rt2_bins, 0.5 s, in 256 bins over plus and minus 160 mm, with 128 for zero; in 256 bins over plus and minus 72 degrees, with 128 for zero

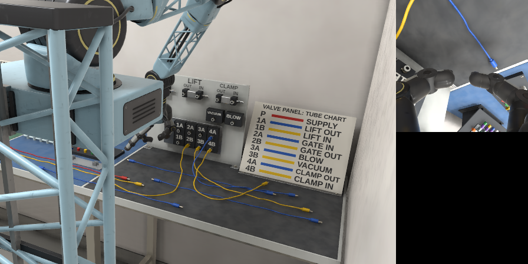R 782 209 962, 22 16 -96, -76 65 -7, 20, tips 0 -23 158, 30 124 157, 0 20 160, -30 125 157. Camera -487 -442 1528, 88 33 -34, 37 -93 6

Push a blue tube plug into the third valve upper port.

0 112 171 110 134 136 173 222 128 128 128 128 128 128 128 128 128 128 128 128
